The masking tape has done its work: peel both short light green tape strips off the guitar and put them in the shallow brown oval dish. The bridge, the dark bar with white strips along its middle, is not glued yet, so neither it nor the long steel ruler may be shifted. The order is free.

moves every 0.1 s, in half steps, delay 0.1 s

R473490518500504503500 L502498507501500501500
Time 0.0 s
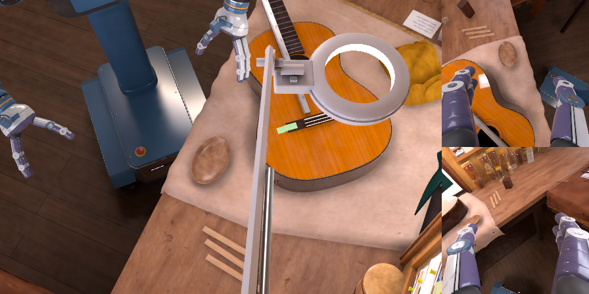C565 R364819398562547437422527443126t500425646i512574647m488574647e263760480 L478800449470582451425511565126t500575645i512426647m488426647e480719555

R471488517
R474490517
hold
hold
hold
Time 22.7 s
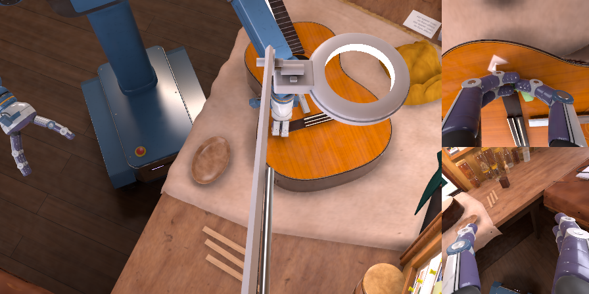C565 R364818398558549435419525446126t500425646i512574647m488574647e266755479 L514842424493599492499508600000t500507630i512498631m488490631e479752498

Lt500495500
hold
Lt500499498i500503498m500502499
Lt500494495i500508496m500507497
L492504515t500489491i500512492m500511494
L491496516t500487490i500513491m500512493
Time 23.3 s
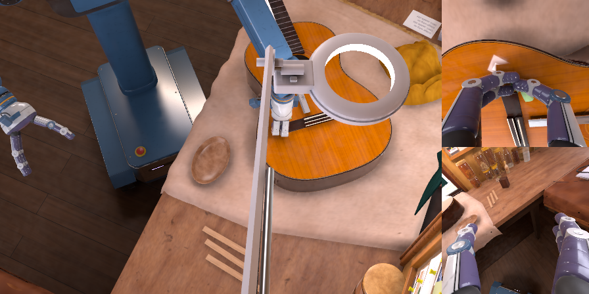C565 R364818398558549435419525446126t500425646i512574647m488574647e266754479 L514843423493599492499508600000t500504629i512498631m488492630e479752498

L491486516t500488491
L490478518500500500500
L490472518m500506497
L491468516
L492478515
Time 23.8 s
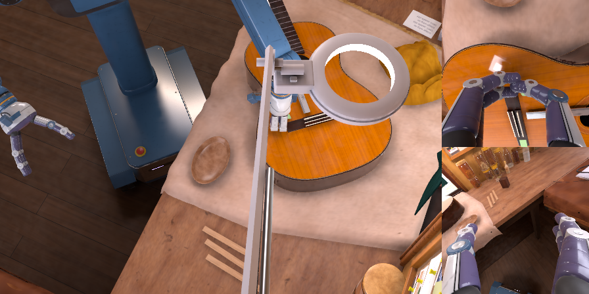C565 R364818398558549435419525446126t500425646i512574647m488574647e266754479 L513837424493599492499508600000t500501627i512499630m488498627e478749500

L494494513t500490493
hold
hold
L488480508496506499500
L476460503490514496500
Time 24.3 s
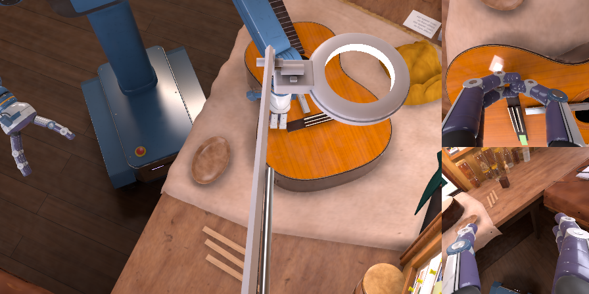C565 R364818398558549435419525446126t500425646i512574647m488574647e266754479 L513835425493599492500508600000t500500627i512499630m488499627e478747500

L452450494484520497500
L430452485480526495500
L415462477480526495500
L407476475480526495500
L402490474479526497500
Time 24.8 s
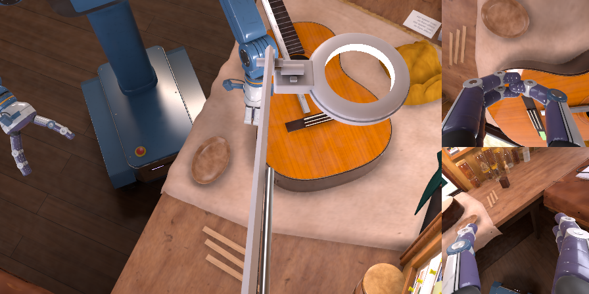C565 R364818399558549435419525446126t500425646i512574647m488574647e266754479 L496824419494597478521523595000t500499626i512499630m488500627e470734505

L401498472479528497500
L404510475479530497500
L414520479477528498500m500503498
L427536482477528498500t500491494
L440550486477528498500
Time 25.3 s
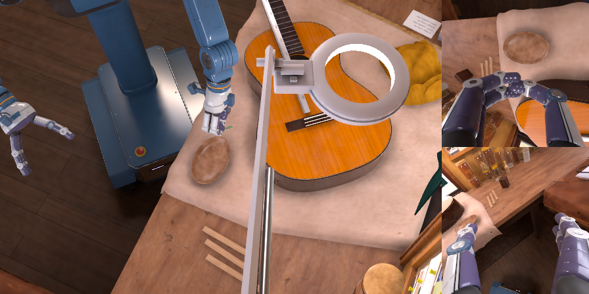C565 R364818398558549435419525446126t500425646i512574647m488574647e266754479 L472826412490592461545539580000t500499626i512500630m488502626e454728504

L454570491480524498500
L467586497487518499500m500503499
L480594501492512500500
L489590503496504502500
L493574507
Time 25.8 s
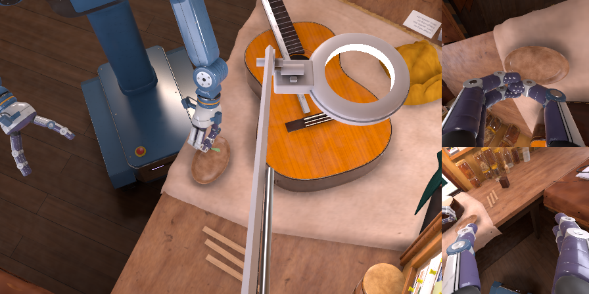C565 R364818398558549435419525446126t500425646i512574647m488574647e266754479 L464847409485587453558546567000t500498626i512500630m488502626e451735496

L493552507t500491493
L495528509
hold
L495500509
Lm500503498
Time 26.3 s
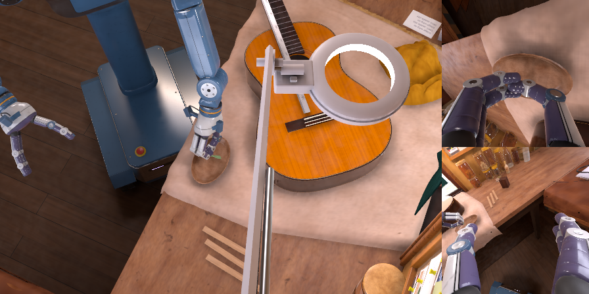C565 R364818398558549435419525446126t500425646i512574647m488574647e266754479 L464856409485587453557547567000t500498626i512500630m488502626e453743491

hold
hold
hold
hold
hold
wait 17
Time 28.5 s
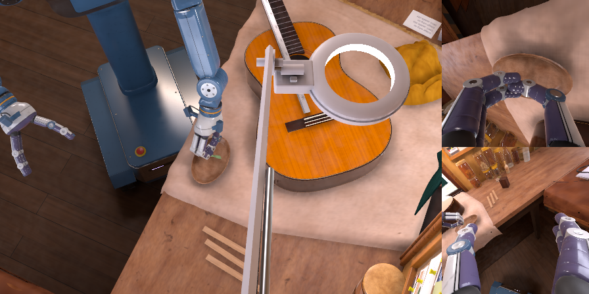C565 R364818398558549435419525446126t500425646i512574647m488574647e266754479 L464856409485587453557547567000t500498626i512500630m488502626e453743491

hold
hold
hold
hold
hold
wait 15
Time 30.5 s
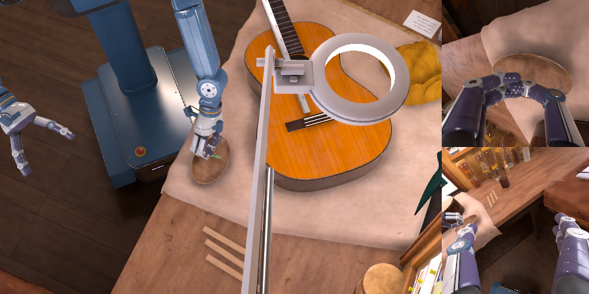C565 R364818398558549435419525446126t500425646i512574647m488574647e266754479 L464856409485587453557547567000t500498626i512500630m488502626e453743491

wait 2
L492508500t500492494i500511493m500502499
L490514493t500501498i500502497m500495501
L491514492t500516502i500488500m500486503
L493510496t500523503i500481501m500481504
L493504502t500521505i500483501
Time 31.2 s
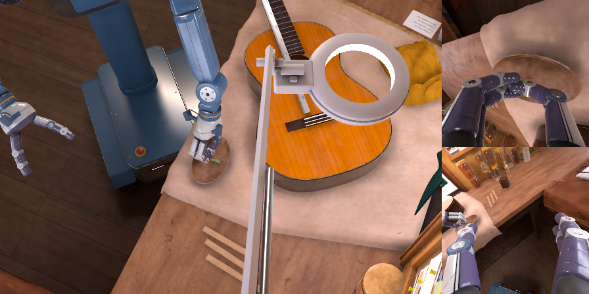C565 R364818398558549435419525446126t500425646i512574647m488574647e266754479 L463859407485587453557547567000t500500625i512498629m488501625e452745489

Lt500518505i500484502
Lt500509502m500489502
hold
Lt500502500
Lt500500499
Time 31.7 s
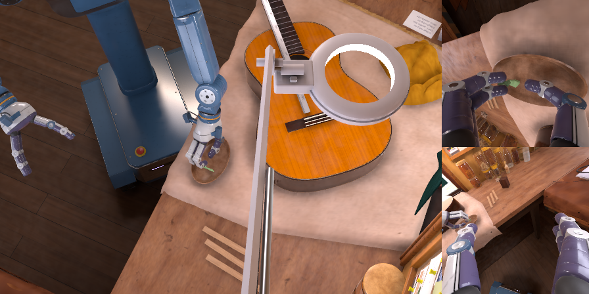C565 R364818398558549435419525446126t500425646i512574647m488574647e266754479 L463859406485587453557547567027t500523630i512479630m488480630e452746489

hold
hold
hold
L498500509507500498500t500494500i500505500m500505500
L501500511515496498500
L503502511521494498500m500505500
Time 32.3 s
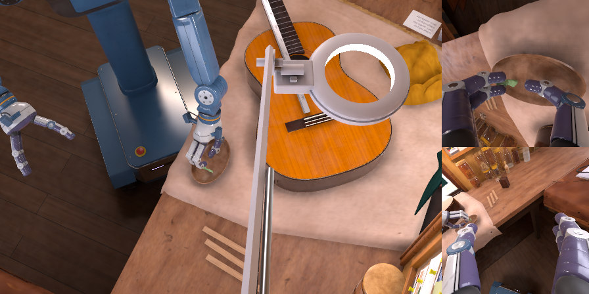C565 R364818398558549435419525446126t500425646i512574647m488574647e266754479 L463859406485589456558544569024t500521629i512480630m488479631e452746488

L506504511527492494500t500500499i500501500m500501500
L508506510529490494500t500496497i500504498m500504498
L506508508529490494500t500501500i500501500m500502500
L502512507529490494500t500496498i500505498m500505498
L500510506528492493500t500500501i500500501m500501500
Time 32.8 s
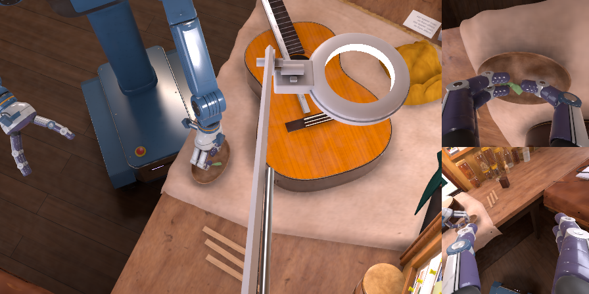C565 R364818398558549435419525446126t500425646i512574647m488574647e266754479 L465862408492597479553522582016t500517628i512484630m488484630e450751486

L499508504524494495500t500496499i500504499m500503499
L497506506515496498500t500501502i500498502m500498502
L496504507507498498500m500498501
Li500498501
L495496506500500500500
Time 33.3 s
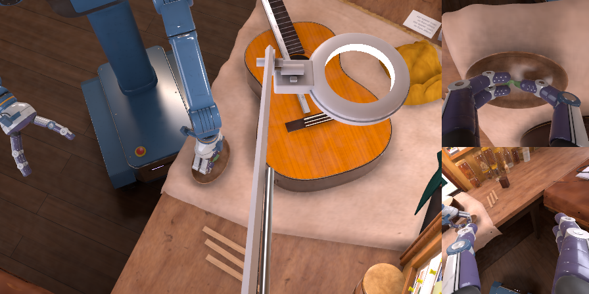C565 R364818398558549435419525446126t500425646i512574647m488574647e266754479 L466864409497600494550507586014t500516629i512485631m488485630e449759482

hold
hold
hold
L497502506
L496504507
L496504507
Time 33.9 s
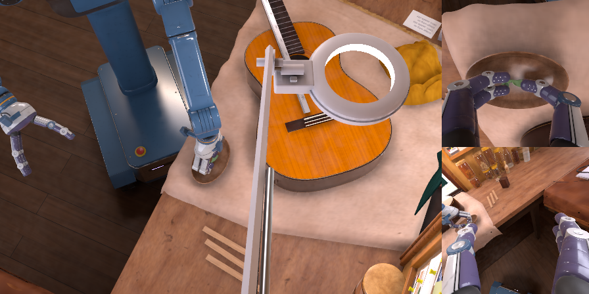C565 R364818398558549435419525446126t500425646i512574647m488574647e266754479 L466865408497600494550507587015t500517630i512484630m488484630e449759482

L496504507
L496504507
L496504507
R475492515499502501500 L496498507
hold
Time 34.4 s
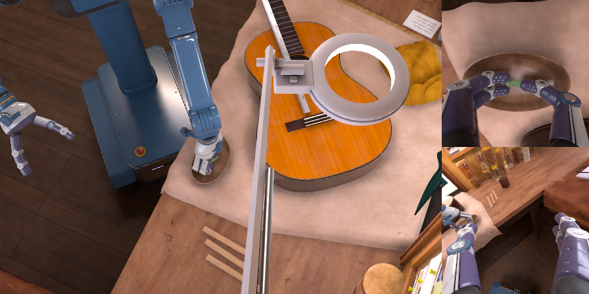C565 R364818398558549435419525447126t500425646i512574647m488574647e266754479 L466866409497600494550507587015t500516629i512484630m488484630e449760481

R475492515500502500500
R474490514
hold
hold
hold
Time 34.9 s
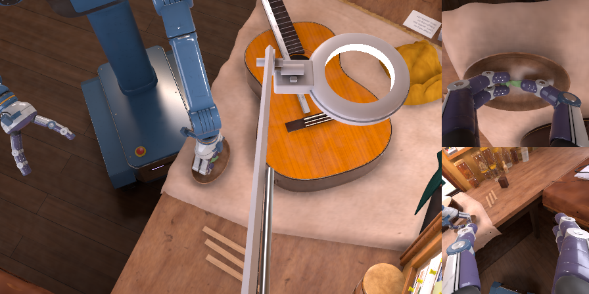C565 R364818399557550434418524447126t500425646i512574647m488574647e267752479 L466865409497600494550507587015t500517629i512484630m488484630e449760482

Lt500506500i500494500m500495500
Lt500513501i500488500m500488500
hold
hold
hold
Lt500506502i500501500m500501500
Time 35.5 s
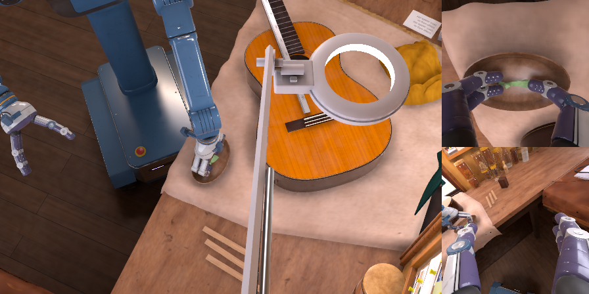C565 R364818399557550434418524447126t500425646i512574647m488574647e267752479 L466865409497600494550507587038t500528630i512474631m488474630e449760482

Lt500500501i500505499m500505499
Lt500500499i500499500m500499500
Lt500497498i500498500m500498500
hold
hold
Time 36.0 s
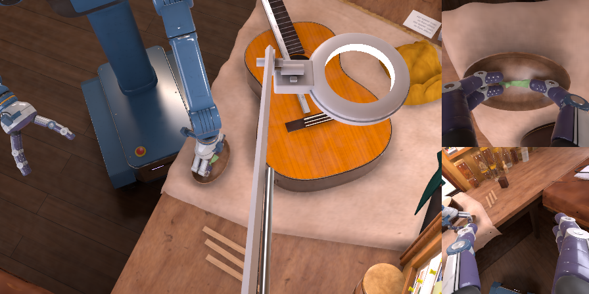C565 R364818398557550434418524447126t500425646i512574647m488574647e267752479 L466866409497600494550507587039t500530630i512474630m488474630e449760482

hold
hold
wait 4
L496494507
L496488507
L495480506
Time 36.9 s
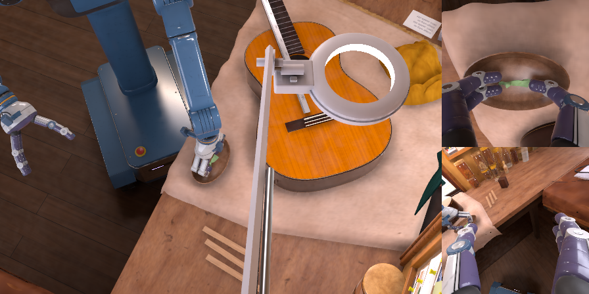C565 R364818398557550434418524447126t500425646i512574647m488574647e267752479 L466865408497600494550507587040t500529630i512472630m488472630e449760482

L495474506
L496468507
L496466507
L496476507
hold
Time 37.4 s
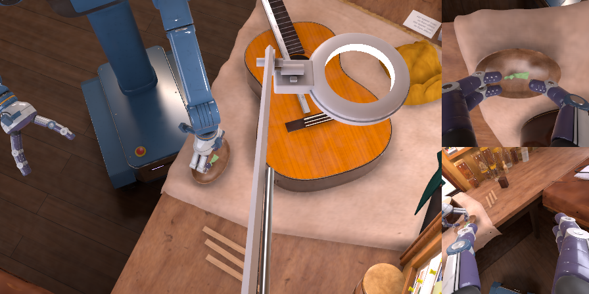C565 R364818399557550434418524447126t500425646i512574647m488574647e267752479 L466858408497600494550507586040t500529630i512472630m488472630e448756483

L496498507
hold
Lt500497504i500506503m500506503
Lt500489503
Lt500489504i500507503m500507503
Lt500487502i500507503m500507503
Lt500487500i500504503m500504503
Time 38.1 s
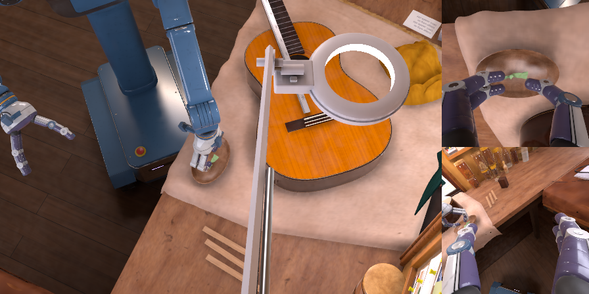C565 R364818399557550434418524447126t500425646i512574647m488574647e267752479 L466858408497600494550507587027t500521633i512477633m488477633e448755483

Lt500486499i500501504m500501504
Lt500486498i500498504m500498504
Lt500486498i500497504m500497504
Lt500490499i500496504m500496504
Lt500494500i500495503m500496503
